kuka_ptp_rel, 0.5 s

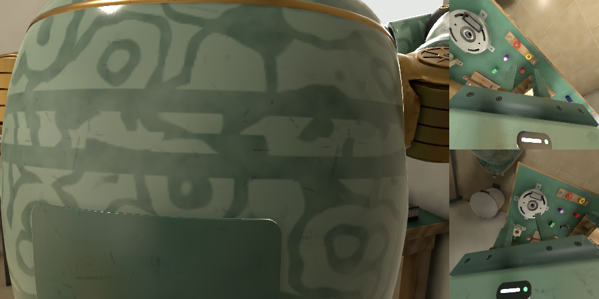R joints 121 25 -105 119 -105 90 -88, 405 -65 150, 0 1 -100, 48 88 0, 45. L joints 84 18 -66 92 124 -138 91, 524 72 120, 0 1 -100, 48 88 1, 32. Torso joints 239. Base. Camera -345 -97 389, 95 18 -24, 19 -98 -1

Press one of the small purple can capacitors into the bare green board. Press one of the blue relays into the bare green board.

R: PTP_REL {A1 0.04, A2 0.36, A3 0.00, A4 0.36, A5 -0.06, A6 -0.08, A7 0.05}
L: PTP_REL {A1 0.18, A2 -0.19, A3 -0.20, A4 0.00, A5 0.10, A6 -0.02, A7 0.28}
SET_base({forward -4.1, left -13.2, turn_left 0.31})
